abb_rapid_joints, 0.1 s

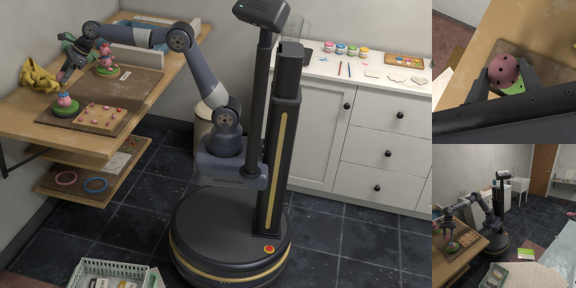R joints 1 37 49 22 62 -37, 710 58 171, 53 31 -79, 52 -86 1, 47. Torso joints 292. Base. Camera -22 1722 1095, 6 -82 -57, -99 -10 5
MoveAbsJ [1.3,37.0,49.2,21.6,62.3,-37.4], vmax, fine, tool0;
g_MoveTo 46.6;
Set_torso [291.6];
Set_base [0.0,0.0,0.0];

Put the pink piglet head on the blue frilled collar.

MoveAbsJ [0.4,37.4,51.0,21.1,59.6,-35.7], vmax, fine, tool0;
g_MoveTo 40.8;
